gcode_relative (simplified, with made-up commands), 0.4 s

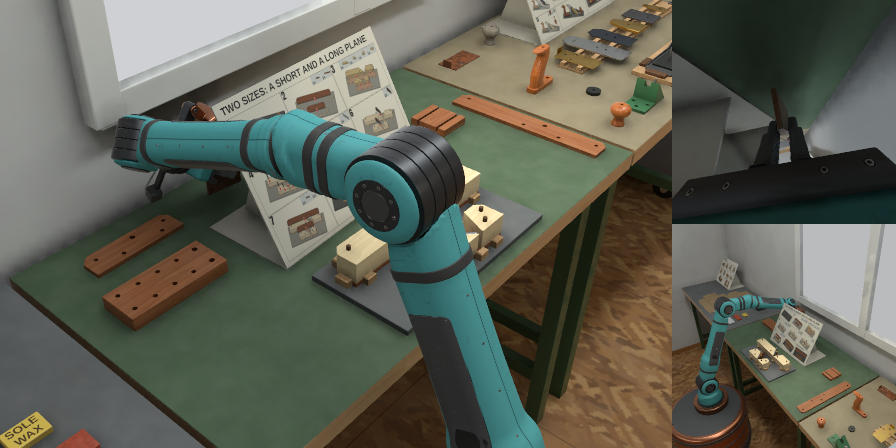R 658 -507 908, -39 -68 -62, 87 -50 0, 14. Base. Camera 183 705 1730, 17 -79 -60, -98 -21 -1

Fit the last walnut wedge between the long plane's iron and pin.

G91 G1 X-7.8 Y89.5 Z18.4 A0.1 B0.1 C-1.4 S0.0
